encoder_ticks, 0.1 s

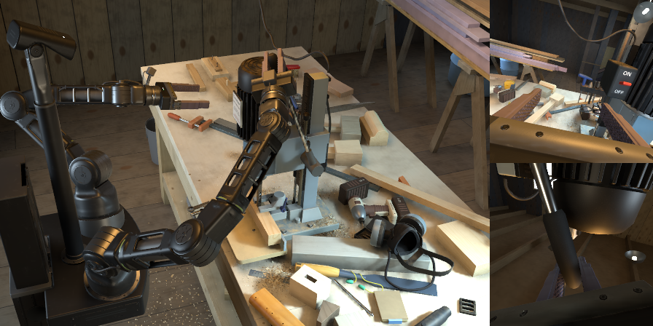R joints 43 51 104 76 3 33 -79, 581 -23 696, 33 89 32, -84 43 -33, 27. L joints -30 -52 -17 146 -93 25 62, 449 283 437, 98 0 -18, 0 -100 0, 110. Torso joints 581. Camera 18 -1395 1357, 27 78 -57, 95 -32 1
2537,2624,3227,2910,2082,2418,1154,27,1702,1460,1854,3709,995,2331,2751,110,581

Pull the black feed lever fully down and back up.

2437,2563,3101,2790,2083,2383,1252,0,1701,1461,1853,3707,997,2330,2749,110,580
